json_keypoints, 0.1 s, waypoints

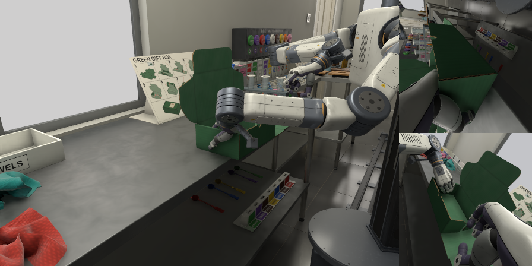R 370 148 133, 23 23 -95, 90 32 30, 18, tips 16 24 106, 17 70 107, 6 44 75, -10 40 66, -21 40 60. L 627 364 23, 59 -31 -75, 52 85 5, 3, tips 14 -27 123, 21 -46 124, 3 -45 124, -12 -52 120, -27 -49 109. Base. Camera 531 1179 348, 17 -93 -33, -98 -17 -2
{"right": {"points": [342.2, 120.2, 246.8, 352.9, 141.6, 127.6, 387.4, 154.0, 139.1], "thumb": [16.4, 23.6, 106.4], "index": [16.9, 70.5, 107.3], "middle": [6.4, 43.6, 74.6], "ring": [-10.1, 39.8, 66.2], "little": [-21.1, 39.6, 59.5]}, "left": {"points": [555.8, 401.4, 112.0, 632.6, 374.0, 23.2, 620.5, 354.0, 22.0], "thumb": [13.7, -27.2, 123.1], "index": [21.2, -45.9, 124.2], "middle": [3.1, -45.3, 124.1], "ring": [-12.4, -51.5, 119.6], "little": [-27.4, -49.3, 109.4]}, "base": [0.0, 0.0, 0.000]}

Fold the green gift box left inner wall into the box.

{"right": {"points": [342.7, 120.4, 246.4, 353.5, 141.8, 127.3, 387.8, 154.1, 138.7], "thumb": [16.5, 23.5, 106.5], "index": [17.0, 70.5, 107.3], "middle": [6.4, 43.1, 73.9], "ring": [-10.1, 39.8, 65.8], "little": [-21.5, 39.6, 58.9]}, "left": {"points": [533.9, 438.0, 109.7, 610.1, 408.6, 21.2, 599.7, 391.5, 20.1], "thumb": [18.4, -57.2, 112.0], "index": [18.0, -28.2, 115.2], "middle": [5.8, -35.3, 117.6], "ring": [-12.3, -51.4, 119.5], "little": [-27.3, -49.2, 109.4]}, "base": [0.0, 0.0, -0.052]}
